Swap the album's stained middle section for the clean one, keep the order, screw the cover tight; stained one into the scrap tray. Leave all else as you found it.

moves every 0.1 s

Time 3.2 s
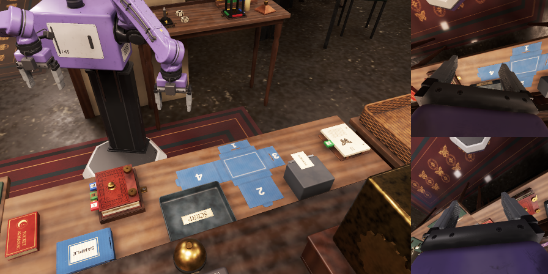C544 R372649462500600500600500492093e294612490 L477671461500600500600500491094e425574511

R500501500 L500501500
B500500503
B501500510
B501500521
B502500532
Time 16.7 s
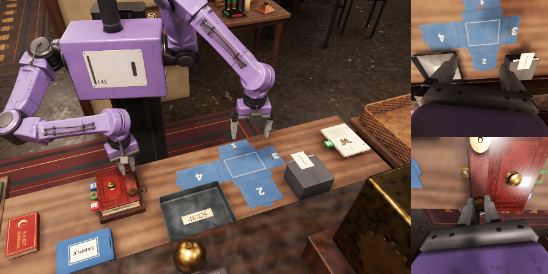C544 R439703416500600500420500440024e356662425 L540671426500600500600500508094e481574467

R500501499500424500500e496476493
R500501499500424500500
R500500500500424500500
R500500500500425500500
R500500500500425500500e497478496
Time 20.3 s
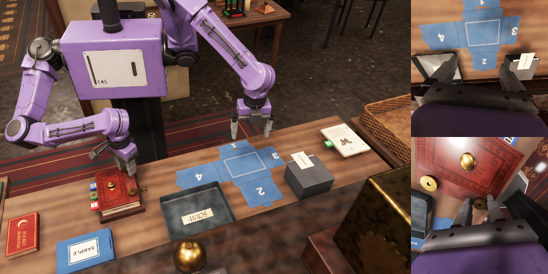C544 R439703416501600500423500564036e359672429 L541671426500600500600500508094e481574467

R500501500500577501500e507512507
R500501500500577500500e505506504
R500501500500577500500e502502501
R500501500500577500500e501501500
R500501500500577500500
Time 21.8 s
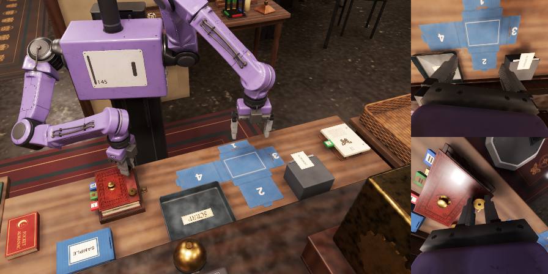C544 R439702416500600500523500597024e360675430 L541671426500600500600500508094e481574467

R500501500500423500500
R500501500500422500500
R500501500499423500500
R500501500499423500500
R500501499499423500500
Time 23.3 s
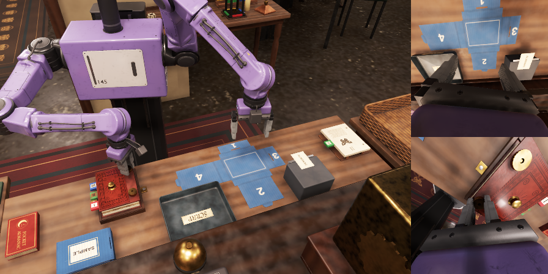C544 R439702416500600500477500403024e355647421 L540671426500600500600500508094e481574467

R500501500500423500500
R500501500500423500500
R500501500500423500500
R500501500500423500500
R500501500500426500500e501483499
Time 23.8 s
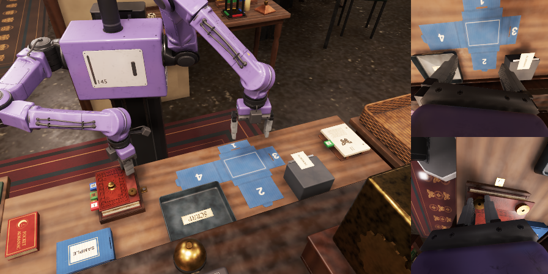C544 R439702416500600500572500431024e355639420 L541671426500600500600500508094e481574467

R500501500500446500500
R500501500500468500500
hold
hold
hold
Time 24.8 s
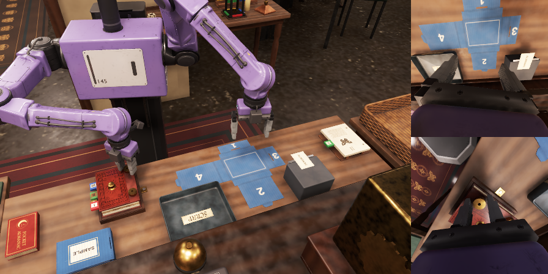C544 R439702416500600500590500457036e356637420 L541671426500600500600500508094e481574467

R500501500500566500500
R499501500499573500500
R500501500499576500500e499518501
R499502500500577500500
R500501500500577500500
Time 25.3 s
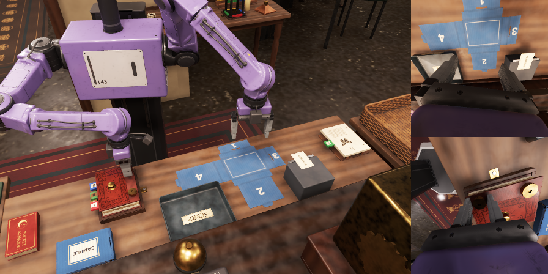C544 R439702416500600500514500401036e355643421 L541671426500600500600500508094e481574467

R500501500500577500500
R500501500500577500500e501521503
R500502500500578500500
R500501500499578500500
R500501500499577500500
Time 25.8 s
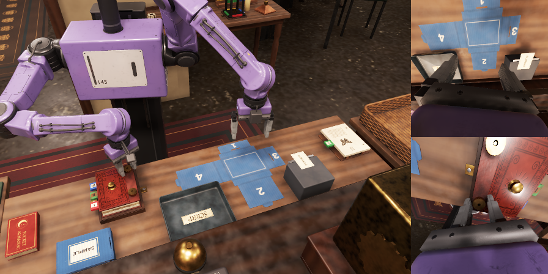C544 R439702416500600500421500439036e355652422 L541671426500600500600500508094e481574467

R500501500499577500500e503524506
R500501500500577500500
R500502500500577500500
R500502500500577500500
R500502501500577500500
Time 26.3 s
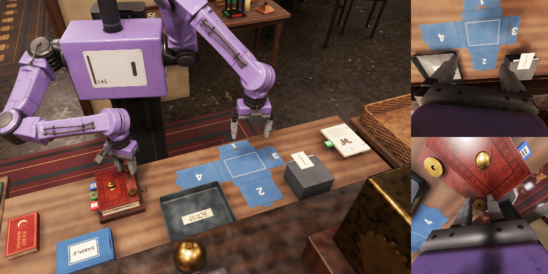C544 R439702416500600500407500537036e356661424 L541671426500600500600500508094e481574467

R500501500500577500500
R500501501500577500500
R500501500500577500500
R500501500500577500500
R500501500500577500500
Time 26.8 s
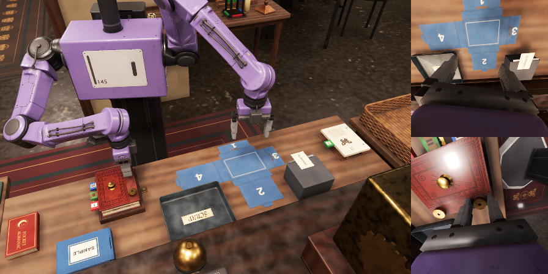C544 R439702416500600500486500599036e358670428 L541671426500600500600500508094e481574467

R500501500500577500500
R500501500500577500500
R500501500500577500500
R500501501500573500500
R500502500500551500500
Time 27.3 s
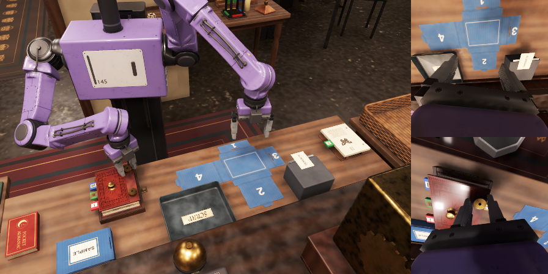C544 R439702416500600500577500564036e362678432 L541671426500600500600500508094e481574467

R500501501500521500464
R500501500500483500500
R500501500500454500500
R500501500500435500500e493485490
R500501500500426500500
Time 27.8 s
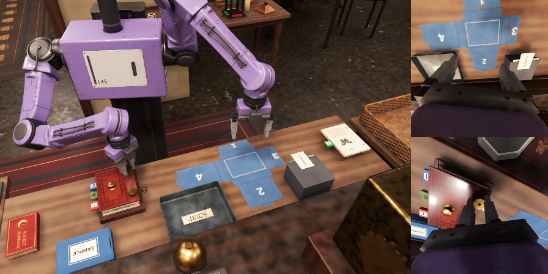C544 R439702416500600500551500586024e361677432 L540671426500600500600500508094e481574467

R500501500500424500500
R499501500500423500500
R499501500500423500500
R499501500500423500500
R499501500499423500500
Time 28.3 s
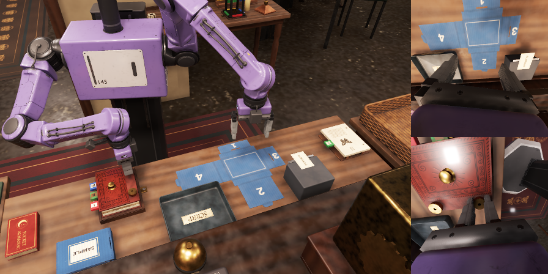C544 R439702416500600500452500587024e358669427 L541671426500600500600500508094e481574467

R500501500499423500500
R500501500499423500500
R500501500499423500500e496476492
R500501499499423500500
R500501499499423500500
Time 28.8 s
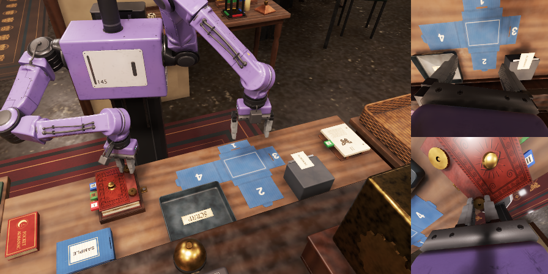C544 R439702416500600500400500502024e356659424 L541671426500600500600500508094e481574467

R500501499499423500500
R500501499499423500500
R500501499499423500500e498477495
R500501499500423500500
R500501499500423500500
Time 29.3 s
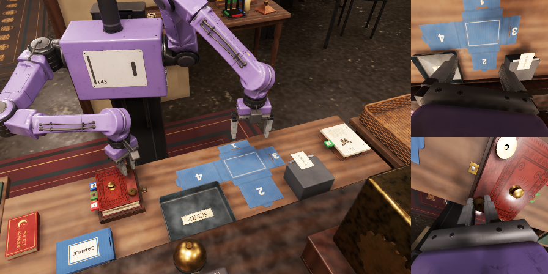C544 R439702416500600500448500415024e355650422 L540671426500600500600500508094e481574467

R500501500500423500500
R500501500500423500500
R500501500500423500500e500479498
R500501500500422500500
R500501500500422500500
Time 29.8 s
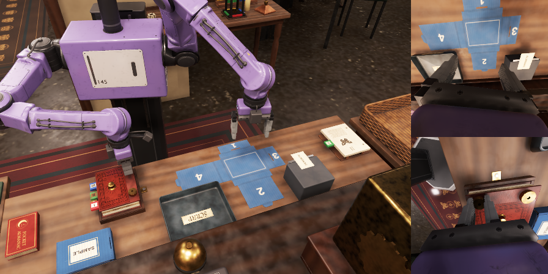C544 R439702416500600500548500412023e355642420 L541671426500600500600500508094e481574467

R500501500500422500500
R500501500500427500500
R500501500500446500500e500487500
hold
R500501500500487500500
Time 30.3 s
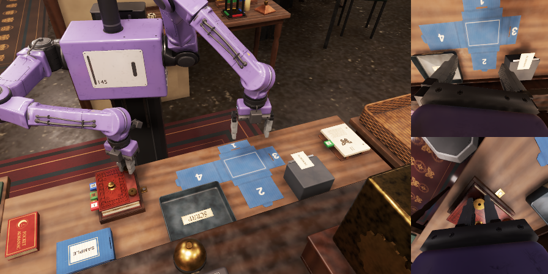C544 R439702416500600500595500470023e356636420 L541671426500600500600500508094e481574467

hold
hold
hold
R500501500500503500512
R500501500500510500500
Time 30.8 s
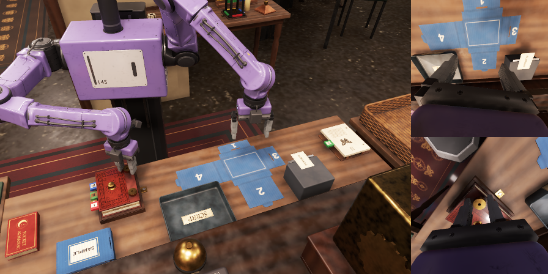C544 R439702416500600500596500471036e356636420 L541671426500600500600500508094e481574467

R500501500500530500500
R500501500500550500500
R500501500500566500500e496517501
R500501500500574500500 Le499499501
R499501500500576500500
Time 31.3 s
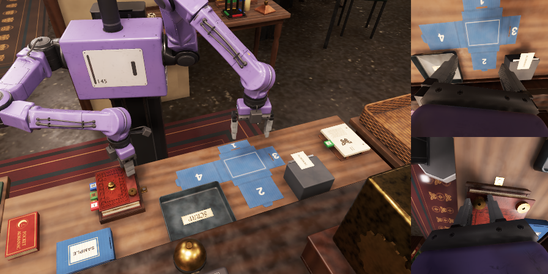C544 R439702416500600500552500415036e355640420 L541671426500600500600500508094e481574467

R499502500500577500500
R499501500500577500500
R500501500499577500500
R500501500499577500500
R500501500500577500500
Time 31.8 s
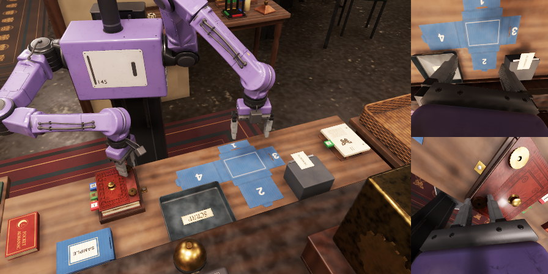C544 R439702416500600500453500412036e355648421 L541671426500600500600500508094e481574467

R500501500500577500500
R500501500500578500500e501523505
R500501500500578500500
R500502500500578500500
R500501500500577500500
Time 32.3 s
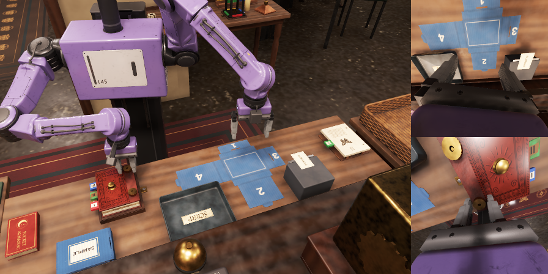C544 R439702416500600500400500497036e355657423 L541671426500600500600500508094e481574467

R500502500500577500500
R500501500500577500500
R500501501500577500500
R500501501500577500500e508523509
R500501501500577501500
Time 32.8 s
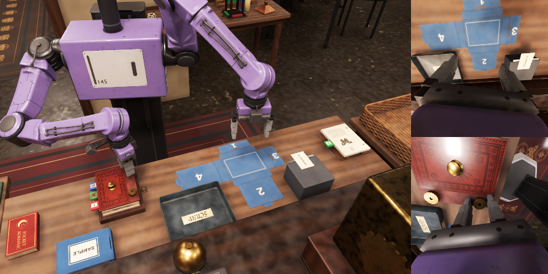C544 R439702416500600500447500585036e357666426 L541671426500600500600500508094e481574467

R500502500500577501500
R500502500500577500500
R500502500500577500500
R500501500500577500500
R500501500500577500500
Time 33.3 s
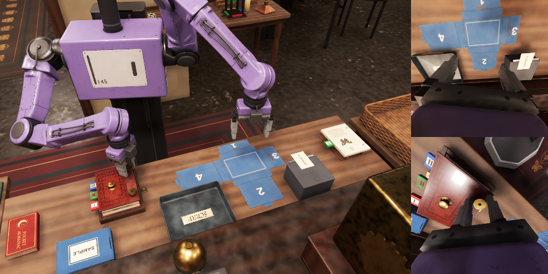C544 R439702416500600500547500588036e360675430 L541671426500600500600500508094e481574467

R500501500500573500500
R500501500500550500500
R500501501500521500464
R500501500500483500500
R500501500500454500500
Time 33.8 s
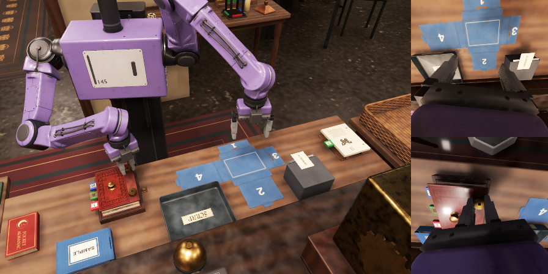C544 R439702416500600500578500562024e362679433 L541671426500600500600500508094e481574467

R500501500500435500500
R500501500500426500500
R500501500500423500500
R499501500500423500500
R499501500500423500500
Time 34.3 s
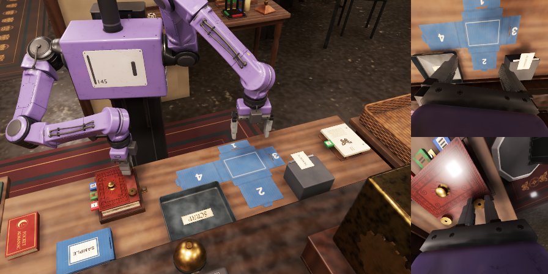C544 R439702416500600500491500600024e359671429 L541671426500600500600500508094e481574467

R499501500500423500500
R499501500500423500500e494477490
R500501500499423500500
R500501500499423500500
R500501499499423500500
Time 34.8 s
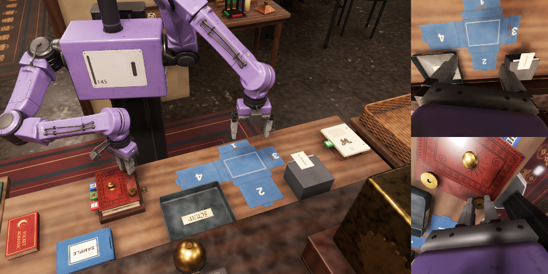C544 R439702416500600500410500543024e356663425 L540671426500600500600500508094e481574467

R500501499499423500500
R500501499499423500500
R500501499500423500500e497476494
R500501499500423500500
R500501499500423500500
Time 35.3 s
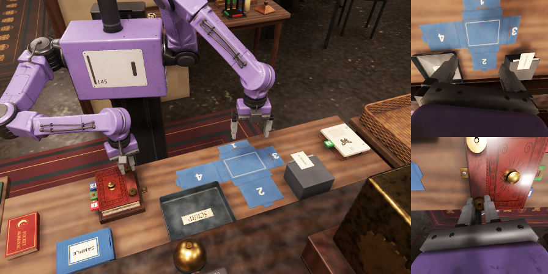C544 R439702416500600500418500443024e355653422 L540671426500600500600500508094e481574467

R500501499500423500500
R500501499500423500500
R500501500500422500500e500478497
R500501500500422500500
R500501500500422500500
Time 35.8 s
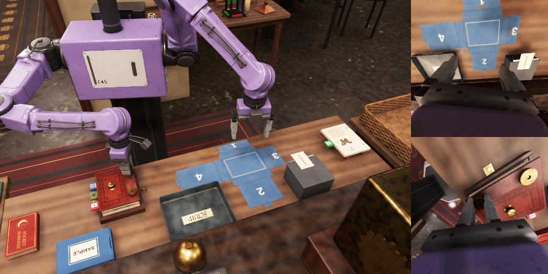C544 R439702416500600500508500400024e355644421 L540671426500600500600500508094e481574467

R500501500500423500500
R500501500500423500500e501481499
R500501500500423500500
R500501500500427500500
R500501500500446500500
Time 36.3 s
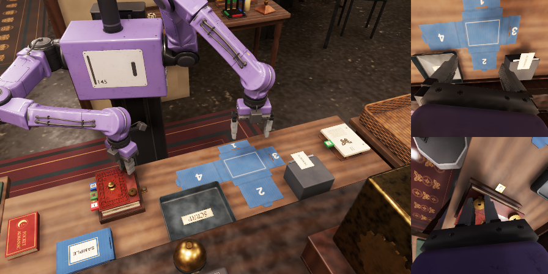C544 R439702416500600500589500455024e356637420 L541671426500600500600500508094e481574467

R500501500500468500500
hold
hold
hold
hold
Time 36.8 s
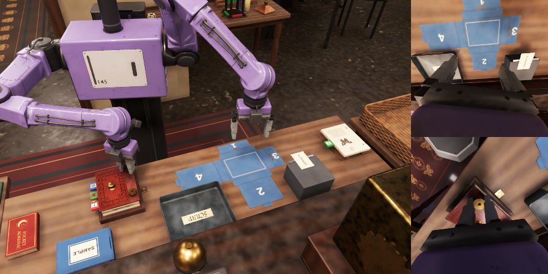C544 R439702416500600500596500473024e356635420 L541671426500600500600500508094e481574467

R500501500500504500512
R500501500500511500500
R500501500500530500500
R500501500500550500500e498512500 Le498499501
R500501500500566500500
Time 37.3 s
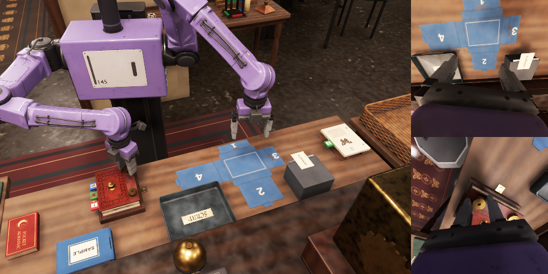C544 R439702416500600500582500442036e356636420 L541671426500600500600500508094e481574467

R500501500500574500500
R499501500500576500500
R499501500500577500500
R500501500500577500500e498521502
R500502500500577500500
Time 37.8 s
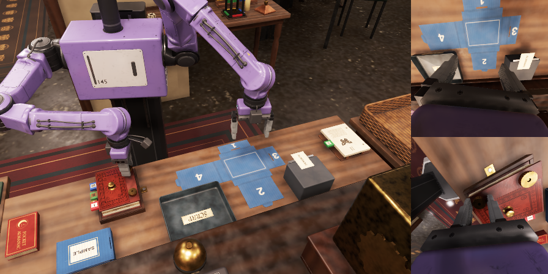C544 R439702416500600500493500400036e355643421 L541671426500600500600500508094e480574467

R500501500499577500500
R500501500499577500500
R500501500500577500500
R500501501500578500500e503522504
R500502501500578500500
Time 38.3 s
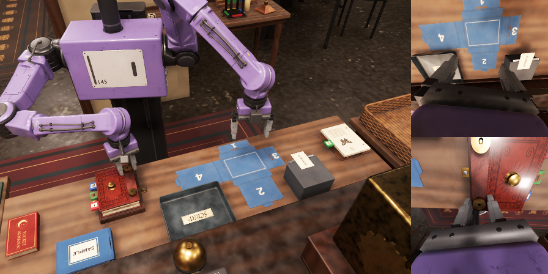C544 R439702416500600500410500456036e355652422 L541671426500600500600500508094e480574467

R500501500500577500500
R500501500500577500500
R500501500500577500500
R500501500500577500500e505524508
R500502500500577500500
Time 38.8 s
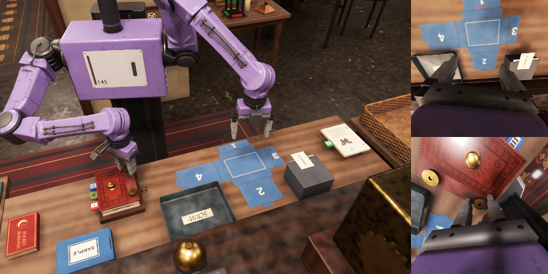C544 R439702416500600500417500556036e356661424 L541671426500600500600500508094e480574467

R500502500500577500500
R500502500500577500500
R500501500500577500500
R500501501500577500500
R500501501500577500500
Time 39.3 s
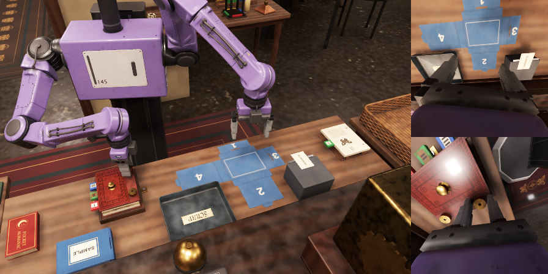C544 R439702416501600500507500600036e359671428 L541671426500600500600500508094e480574467

R500501500500577501500
R500501500500577500500
R500501500500573500500
R500502500500551500500
R500501500500521500464
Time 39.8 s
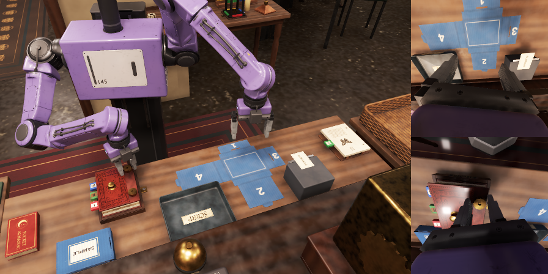C544 R439702416500600500583500555036e362678432 L541671426500600500600500508094e480574467

R500501500500483500500
R500501500500454500500
R500501500500435500500
R500501500500426500500
R499501500500424500500
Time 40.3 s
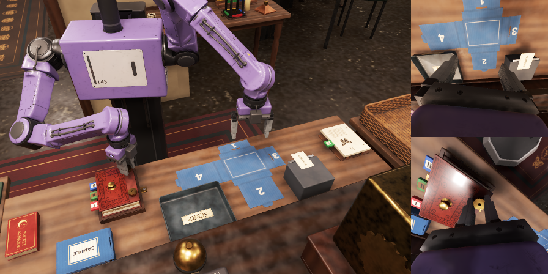C544 R439702416500600500532500595024e360674430 L540671426500600500600500508094e480574467

R499501500500423500500
R499500500500423500500
R499500500500423500500e494478490
R500500500499423500500
R500500500499423500500
